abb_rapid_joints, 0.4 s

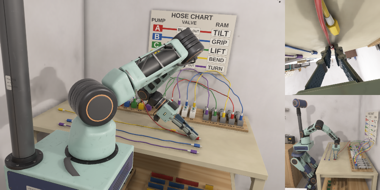R joints -138 -64 -131 108 -100 95 -26, 470 -264 821, -8 -82 -56, 99 -10 0, 13. Torso joints 297. Camera -521 -281 1295, 92 24 -31, 28 -96 7
MoveAbsJ [-137.8,-63.5,-130.8,107.6,-99.8,95.1,-25.9], vmax, fine, tool0;
g_MoveTo 12.6;
Set_torso [297.1];

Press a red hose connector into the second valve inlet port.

MoveAbsJ [-132.2,-56.5,-120.7,105.2,-89.3,93.9,-25.2], vmax, fine, tool0;
g_MoveTo 0.1;
